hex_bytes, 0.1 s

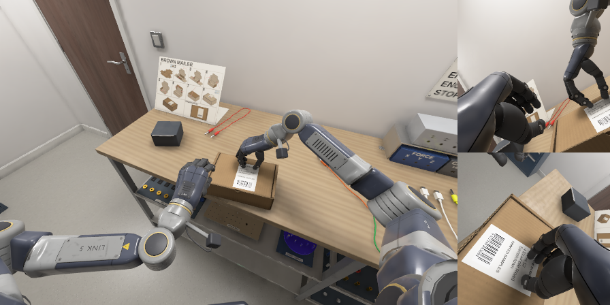R 75 497 443, -2 100 1, -96 -2 27, 25, tips 15 26 125, 21 66 125, 4 67 125, -12 67 122, -28 69 110. L -57 427 343, 24 60 76, -17 80 -58, 18, tips 15 -30 124, 21 -63 125, 4 -63 125, -12 -64 122, -27 -66 110. Base. Head -5 44. Camera 1472, 0 70 72, 100 0 0

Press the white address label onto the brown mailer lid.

808800822800800800BC88008008008008008008008008008008008008008008006BB80A7B07BA7BD7DDD07800800800800800800800800800800800800800800800800800800800800
